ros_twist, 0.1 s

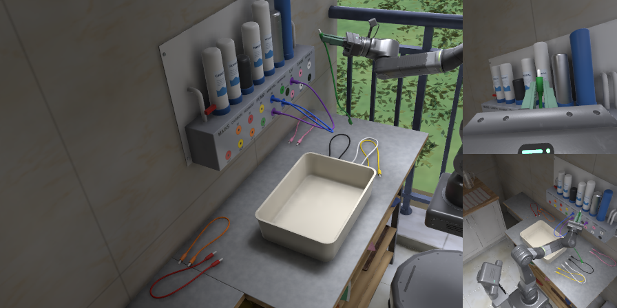R 604 15 1368, 87 39 29, 43 -90 -6, 12. Base. Camera -15 1428 1992, 51 -64 -58, -83 -54 -13

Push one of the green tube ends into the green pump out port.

twist: {linear: {x: -0.031, y: 0.038, z: 0.058}, angular: {x: 0.28, y: 0.58, z: -0.33}}
gripper: {position: 0.000}
cmd_vel: {linear: {x: 0.000, y: 0.000}, angular: {z: 0.00}}
